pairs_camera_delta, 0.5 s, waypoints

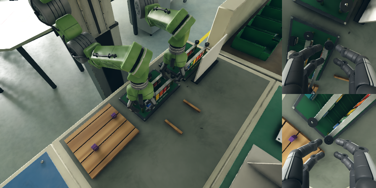R 5 49 614, 7 56 82, 100 -8 -2, 30, tips 19 -23 147, 18 23 147, -18 20 146, -18 -19 146. L 146 -84 694, 7 56 82, 91 29 -28, 31, tips 18 23 147, 18 -24 147, -18 -19 146, -18 19 145. Base. Camera 1492, -7 -57 -82

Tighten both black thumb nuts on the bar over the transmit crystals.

R: position x=+15 y=-11 z=+6 rotation rx=-4.8 ry=-37.7 rz=-54.8 thumb thumb_x=+0 thumb_y=+0 thumb_z=+0 index index_x=+0 index_y=+0 index_z=+0 middle middle_x=+0 middle_y=+3 middle_z=+0 ring ring_x=+0 ring_y=-4 ring_z=+0 | L: position x=+20 y=-4 z=+1 rotation rx=-5.2 ry=-38.0 rz=-55.4 grip=-1 thumb thumb_x=+0 thumb_y=+0 thumb_z=+0 index index_x=+0 index_y=+1 index_z=+0 middle middle_x=+0 middle_y=-3 middle_z=+1 ring ring_x=+0 ring_y=+3 ring_z=+1 | base forward=+0 left=+0 turn_left=+0.0
